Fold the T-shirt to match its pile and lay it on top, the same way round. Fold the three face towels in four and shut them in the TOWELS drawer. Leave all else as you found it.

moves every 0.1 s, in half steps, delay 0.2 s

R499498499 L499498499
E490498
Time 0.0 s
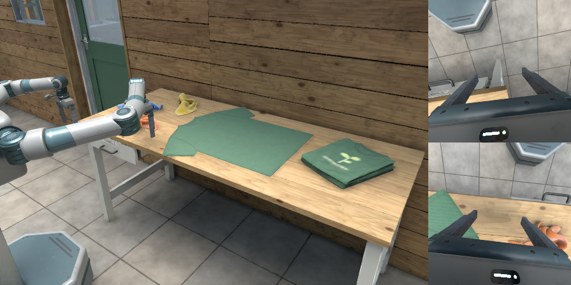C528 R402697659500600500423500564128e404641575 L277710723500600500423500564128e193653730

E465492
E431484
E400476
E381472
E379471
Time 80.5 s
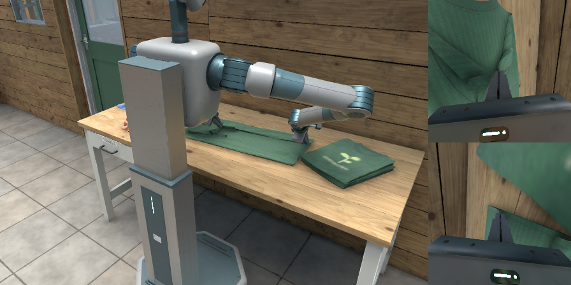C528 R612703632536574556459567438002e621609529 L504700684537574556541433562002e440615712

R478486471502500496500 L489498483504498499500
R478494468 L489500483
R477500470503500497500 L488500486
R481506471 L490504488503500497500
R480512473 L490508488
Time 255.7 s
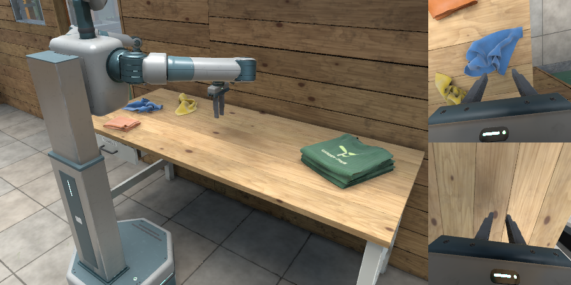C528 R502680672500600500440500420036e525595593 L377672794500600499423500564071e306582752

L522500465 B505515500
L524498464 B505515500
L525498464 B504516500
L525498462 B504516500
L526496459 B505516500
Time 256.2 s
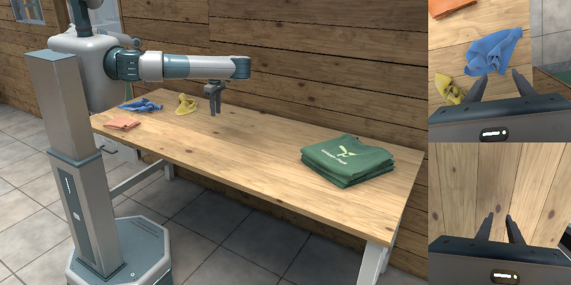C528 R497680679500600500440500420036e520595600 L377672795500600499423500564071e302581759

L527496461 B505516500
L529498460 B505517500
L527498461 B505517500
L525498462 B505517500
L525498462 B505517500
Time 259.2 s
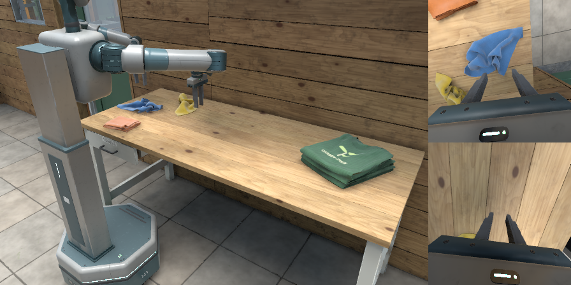C528 R474681710500600500440500420036e498595630 L377672794500600499423500564071e295580790

R489496506500508500500 L498502501500516500500
R482494515500514500500 L499508504500530500496
R474492522500520500500 L500512506500542500500
R472492524500522500500 L500514506500546500500
R471494525500524500500 L500514506500548500500
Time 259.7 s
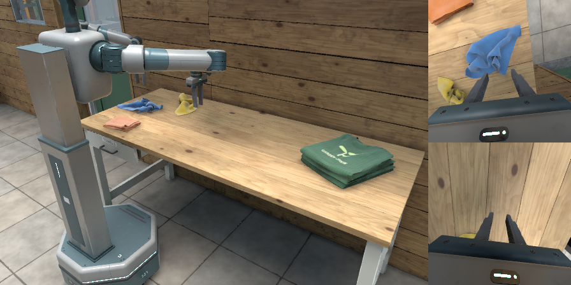C528 R472680711500600500435500424036e498595632 L377673794500600499432500573065e295581790

R470494523500524500500 L499512504502550499495
R470494523500524500500 L499512504502550499500
R472494523500522500500 L499512504502550499500e513504500
R471494525500522500500 L500514506500550500500
R471494525500522500500 L502514506500550500496
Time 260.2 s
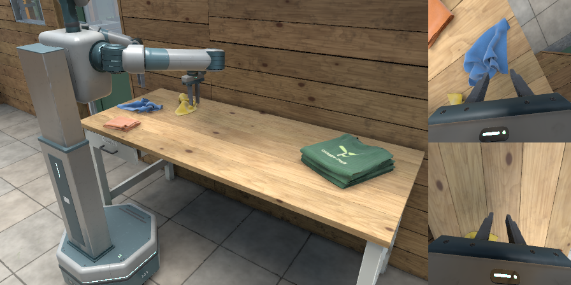C528 R467679716500600500424500435036e496596638 L377676796500600500460500592060e296583790

R471494525500524500500 L502514506500550500500
R471494525502524499500 L501514504500548500500
R471496525502524499500 L501514504502548499500
R471496525500524500500 L501514504502550499495
R472496524500522500500 L501516504502550499500
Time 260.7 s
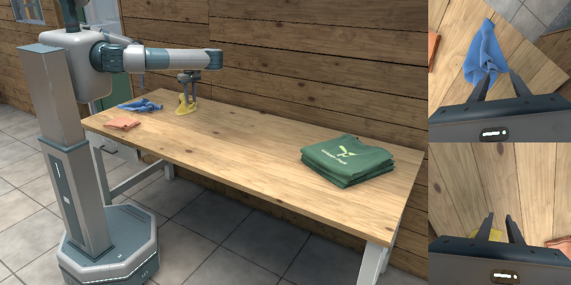C528 R461678722500600500414500449036e494597644 L378679797500600500493500600056e297585790

R471496525500522500500e486498539 L502516506500550500500
R471498525500524500500 L501516504500550500500
R471498527500524500500 L499516504500550500496e513508500
R466498529500526500500 L499518504500548500500e508508499
R463498534500528500500 L500520506500548500500e515508499
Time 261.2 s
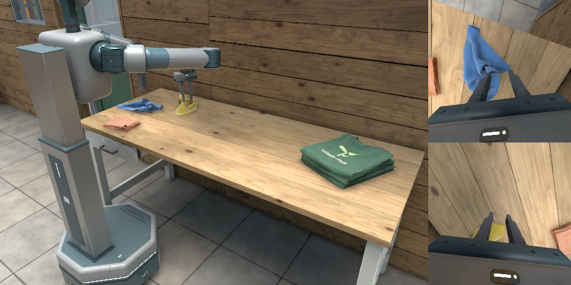C528 R456678727500600500407500463036e492597651 L378682798500600500528500596047e298587790

R459500535502530499500 L502524506500548500500
R460500537502530499500 L502526506500550500495
R460502537502530499500 L502526506502550499500
R460502537500530500500 L501524504502550499500
R460502537500532500500 L503524503502550499500
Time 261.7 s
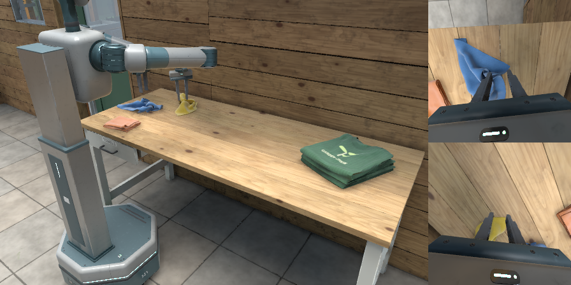C528 R448678734500600500402500482036e487598660 L379687800500600500558500581042e300589790

R459502540501532502500 L504526505500550500496
R459504540501532502500 L504526505500550500500
R459506540500530500497 L504528505500548500497
R458508538502530499500 L501528504500548500500
R460506537502530499500 L501526504500546500500e512514498
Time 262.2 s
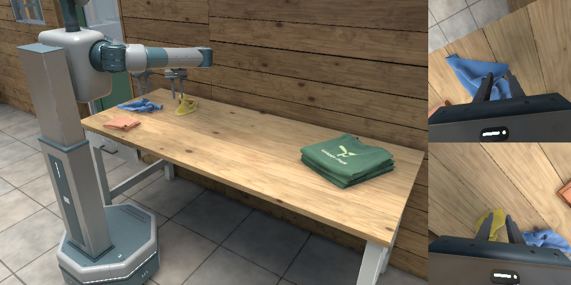C528 R440679743500600499400500504034e482600669 L380693801500600500582500557035e302592790

R471504525 L501518502500534500500e512510498
Le510506499
R495498504
R500498500500502500500
hold
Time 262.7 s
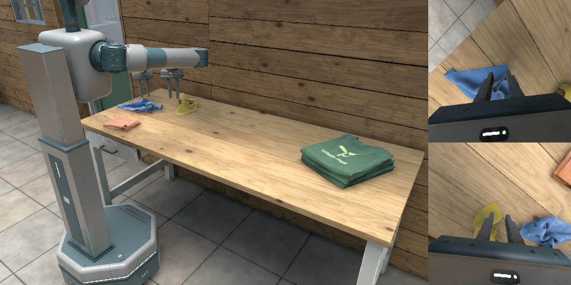C528 R435681748500600500401500517033e477602674 L380697802500600500592500538035e303594790

R499498498
hold
hold
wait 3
R503498497
hold
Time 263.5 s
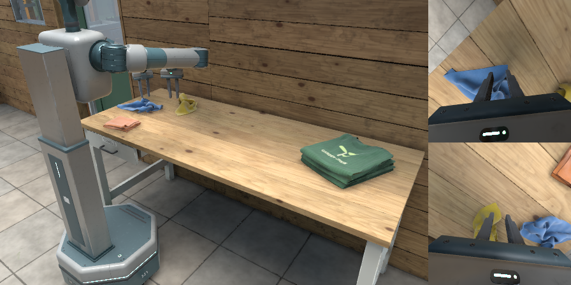C528 R435681748500600500402500517033e477602675 L380697802500600500593500538035e303594790

hold
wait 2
L499510498
L499524498501502497500
L499536498
L499540498
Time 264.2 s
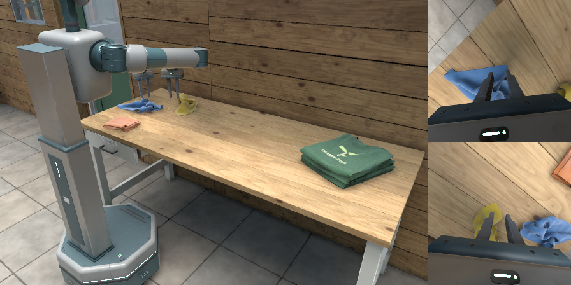C528 R435681748500600500402500517033e477602675 L380698802500600500593500538035e303595790

L502540499
L502540499
L500528500
hold
L499504498
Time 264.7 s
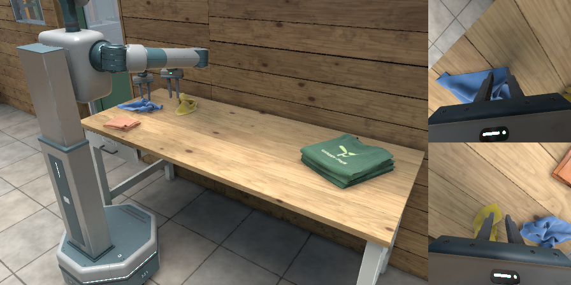C528 R435681748500600500402500517033e477602675 L380706802501600500593499537035e304600789

hold
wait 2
L499498498
L499500498
L499502498
L499504498
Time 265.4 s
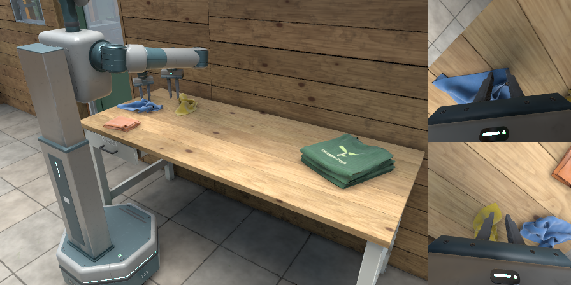C528 R435681748500600500402500517033e477602675 L380707803501600500593499537035e304601789

L499506498
L499506498
L499506498
hold
L499504498500500500494
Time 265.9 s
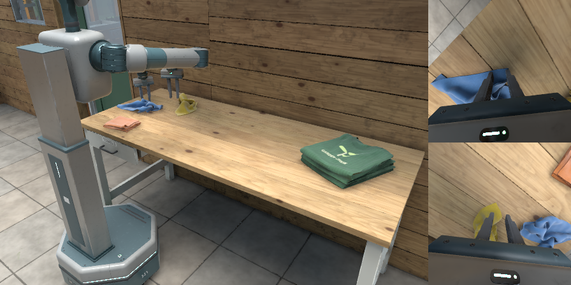C528 R435680748500600500402500517033e477602675 L380708803501600500593499537035e305601789

R499500498 L497504497
L496504495500500500495
L494504496
L494504494500500500495
L492502494
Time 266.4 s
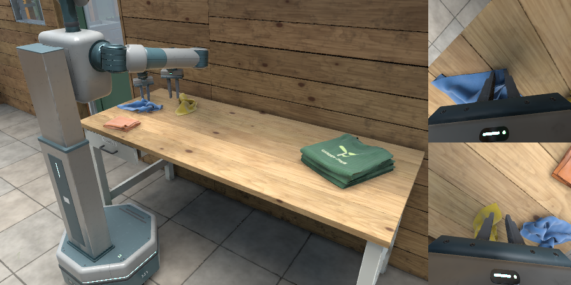C528 R435681748500600500402500517033e477602675 L380708803501600500593499537025e305602789

L492504494500500500495
L490504495
L490504495500500500495
L490504495
L490504495500500500497
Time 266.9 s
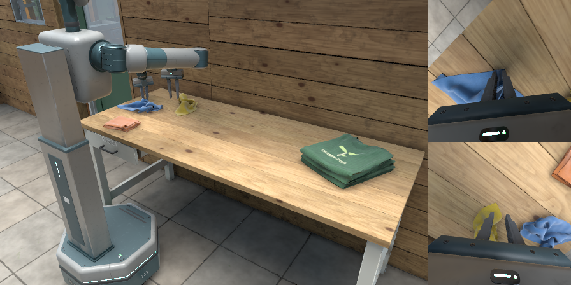C528 R435681748500600500402500517033e477602675 L379708802501600500593499537010e303601789

L490504495
L492504494
L491504493
L491504493
L492504494
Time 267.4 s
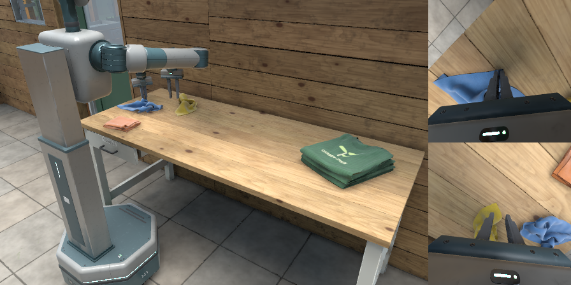C528 R435681748500600500402500517033e477602674 L378708802501600500593499537005e302601789

hold
hold
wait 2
R480502515500502500500 L495502498496500499500
R459506533502504499500e466506542 L493498498490500495500
R439510549502506499500e450508558 L494496500487500492500
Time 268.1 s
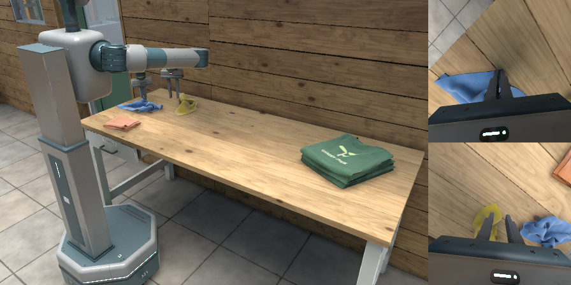C528 R435681748500600500402500517033e477602675 L377708801501600500593499537005e301601789

R434512555502506499500e443510562 L494494500483500489500
R431514556500506500500e436516565 L496492501483500487500
R432518553500506500500e434516561 L496492501483500487500
R432520553 L496490501483500487500
R434522553502504499500 L497490503482500485500
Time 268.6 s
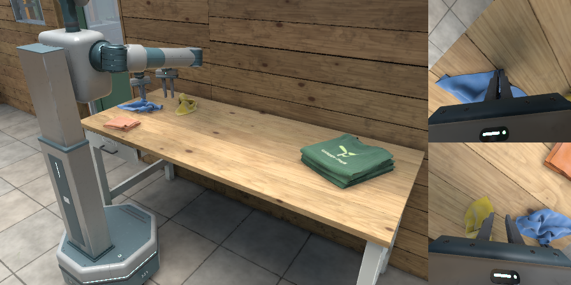C528 R424683758500600500402500521033e466604687 L376708802508599490593497537005e296603789

R434526553502504499500 L497490503482500485500
R439526549 L497492503482498485500
R455520535 L496494501487498488500
hold
hold
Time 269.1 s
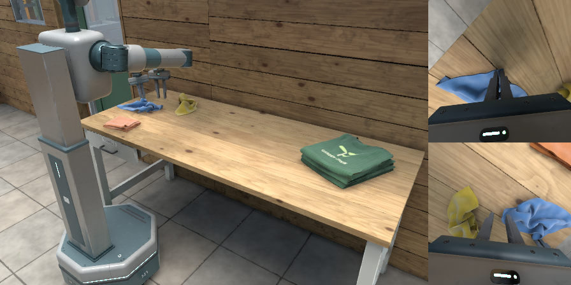C528 R411688768500600500403500524033e453608697 L376706803517596478592492538005e292606788

hold
L501496497
hold
R499500498500502500497
R503512497500508500497
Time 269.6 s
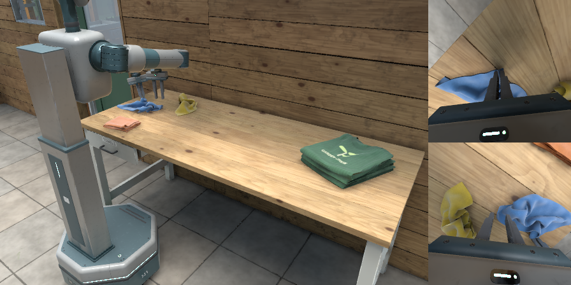C528 R409689770500600500403500524033e452608697 L376706803519595476592491539005e291607788

R507526495501514502500
R511536494501518502500
R511542494501520502500
R505544496
R501546496500510500497e487524500
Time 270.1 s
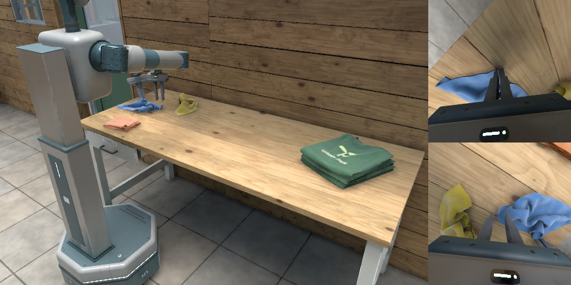C528 R410693770500600500405500531030e452612696 L375706803520595476592491539005e291607788

R499544496502504499497
R501542497
R501530497
hold
R499504498500500500500
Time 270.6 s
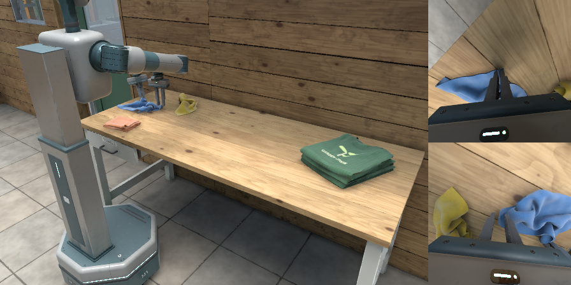C528 R410703770500600500407500536027e450616696 L375706803520595476592491539005e291607788

hold
hold
hold
R501498497500500500494
hold
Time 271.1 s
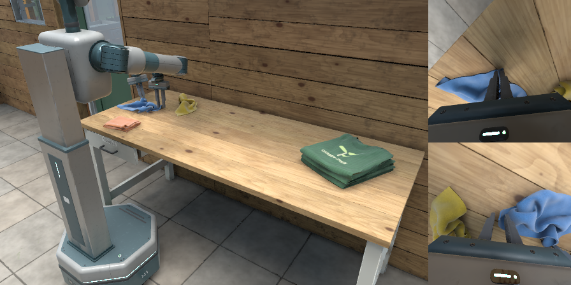C528 R410704770500600500407500536027e450617696 L375706803520595476592491539005e291607788

hold
R501498496
R501498496500500500493
hold
hold
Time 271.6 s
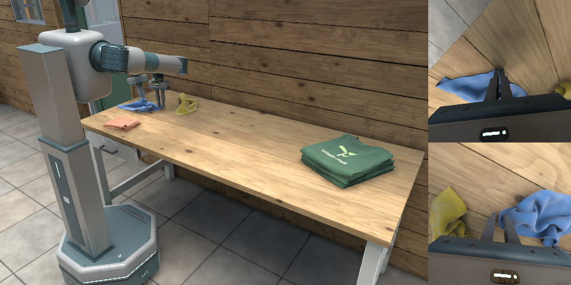C528 R410704770500600500407500536014e450617696 L375706803520595476592491539005e291607788

R501496497502500499494
hold
hold
R501498496500500500500
R501498496500500500495
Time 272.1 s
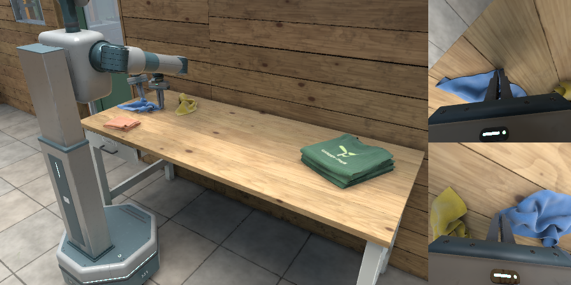C528 R410704770500600500407500536007e450617696 L375706803520595476592491539005e291607788

hold
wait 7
R502482495500484500500 L497484497505496507500
R504466492500468500500 L494468496510490511500
R509446489500458500500 L492448494514484516500
R511436483498454501500 L489436491514482516500e503446509
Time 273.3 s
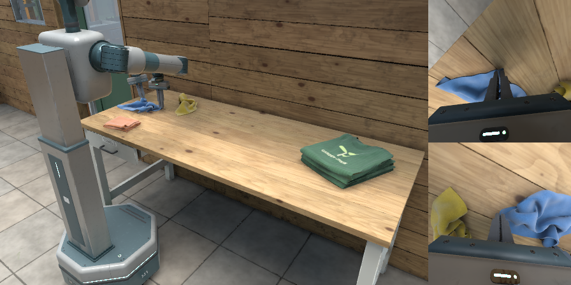C528 R411703769500600500405500533003e451615696 L375705803518596477591492540005e291605788

R514430480498454501500 L489430491514482516500
R516430480498454501500 L488428489512484515500
R514434478500454500500 L490432489511484513500
R514440478500452500500e523458494 L492438488508482510500
R513442476500450500500 L493438486507480508500
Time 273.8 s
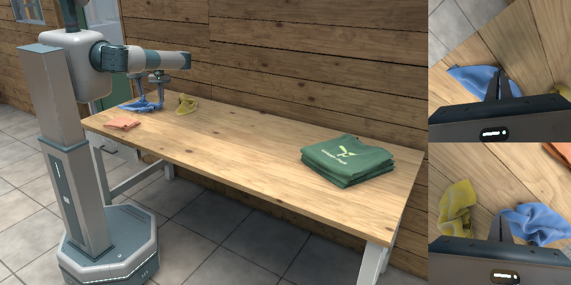C528 R413691767500600500400500502003e457608694 L373693802510599488587497549005e289594790

R514440472500450500500 L492438484505480509500
R514438468498450501500 L493432481505480507500
R517434462498450501500 L493430479505480507500e499456503
R516434461498450501500 L493426479506480506500e498458501
R518432460500452500500e521472488 L492426477506482506500e502456499
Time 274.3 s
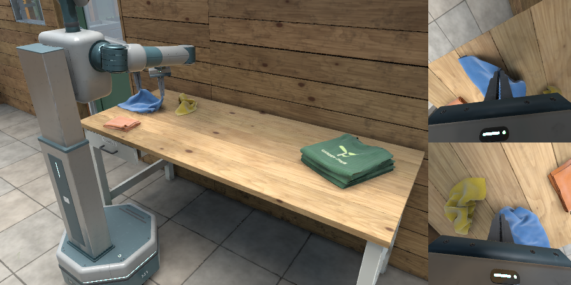C528 R416679762500600500405500469003e463599691 L372681799506600494580499560005e287587790

R517434458500454500500e533458474 L492426477505482507500
R517434458500456500500 L492428477505484507500
R519432457500458500500 L492426477505484507500
R517436458498462501500 L494430477505484507500
R512452468498472501500 L496448482
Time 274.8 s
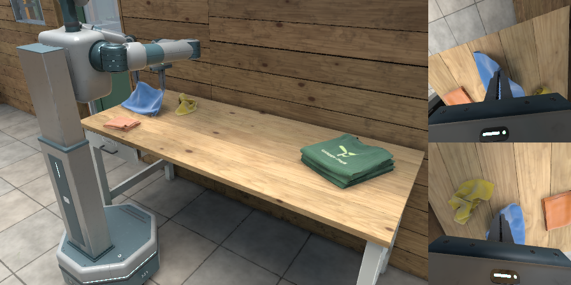C528 R419666755500600500420500441003e470591685 L370667796502600498572500570005e286578790

L496468489
hold
hold
hold
hold
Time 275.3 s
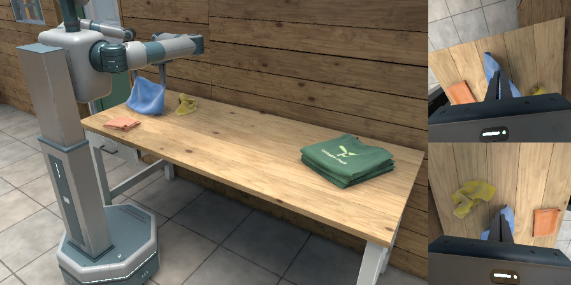C528 R421659750500600499429500429003e472587683 L369659793500600500567500574005e286575789

hold
hold
L503498497
hold
hold
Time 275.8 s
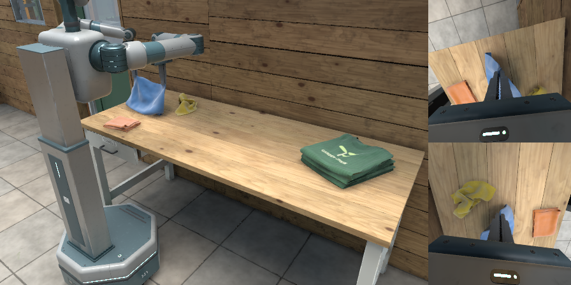C528 R421659750500600499429499429003e472587683 L369659793499600500567501574005e286575789

hold
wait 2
R500474489502496499500 L496474489500498500500
R502452480502492499500 L493450479500496500500
R505432471502490499500 L492430471502494499500
R509426465500490500500 L494426466502492499500e492462494
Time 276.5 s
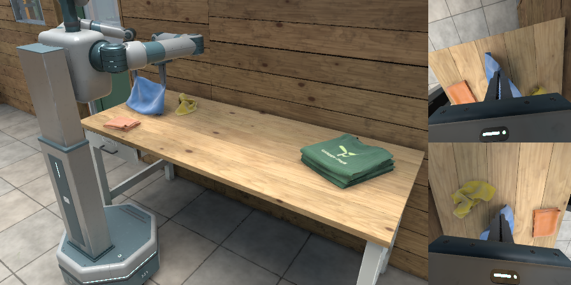C528 R421658750500600500430500429003e473586682 L369658793499600500567501574005e285574789

R513424464500488500500 L498426465500492500500e498460494
R518428460500488500500 L503428465500492500500
R522430460501488502500 L506430462
R525434457500488500500 L510432463500494500500
R531436455 L513436459500494500500
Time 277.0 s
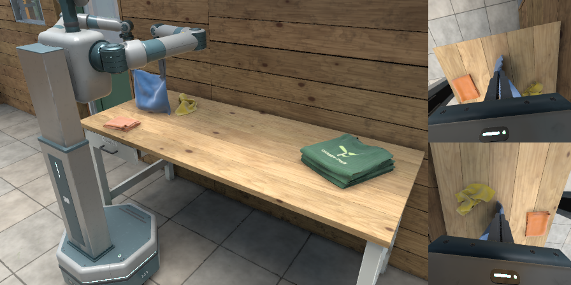C528 R423644743500600501435501424003e478578676 L369644787500600500563500577005e284566788

R534440452500494500500e525464457 L519440457
R542446449 L525446455
R545452448498496501500 L530450453
R549456447 L534456452498498501500e545468495
R551460446 L539460453
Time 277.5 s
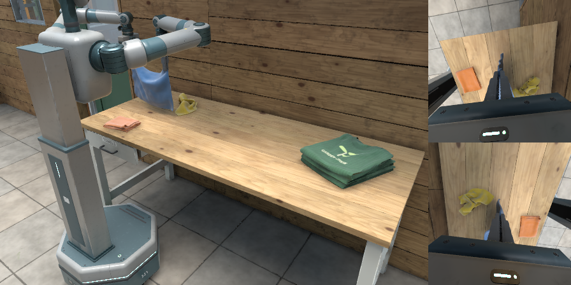C528 R430632735500600501439501421003e483571667 L372632779500600501561499579005e288560787

R555466445 L540464452
R552470448500498500500 L541470454500498500500
R537480462 L530478464
R522488478 L518488479
hold
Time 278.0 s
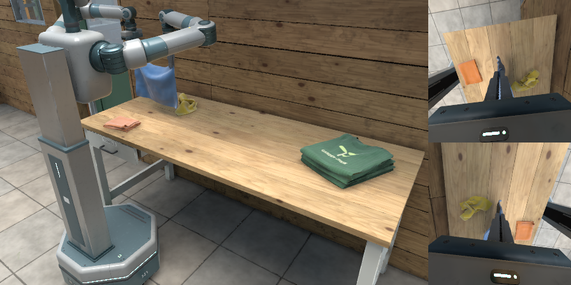C528 R440625725500600501440500420003e489569655 L380625771500600500560500580005e297554786

hold
hold
hold
hold
hold
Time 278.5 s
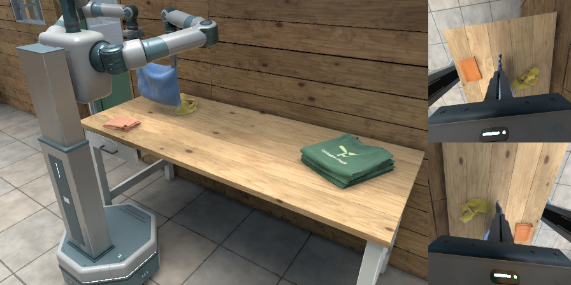C528 R442624724500600500440500420003e490569654 L381624769500600500560500580005e298554786

hold
hold
hold
hold
hold
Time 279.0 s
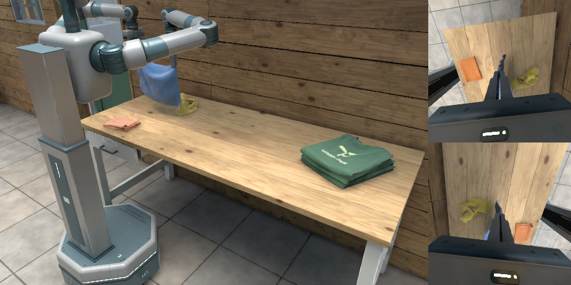C528 R442624723500600501440500420003e490569654 L381624769500600500560500580005e298554786

hold
hold
B498495500
B495484500
B491471500
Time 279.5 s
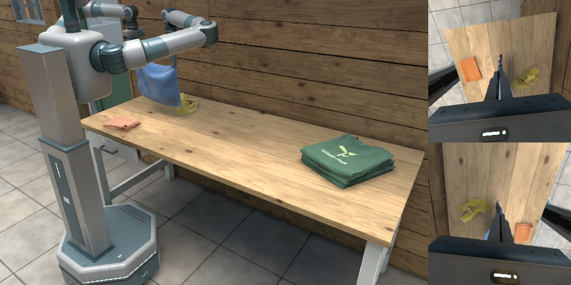C528 R442624723500600500440500420003e490569653 L381624769500600500560500580005e298554785

B488459500
B485449500
B483442500
B482440500
B482441501
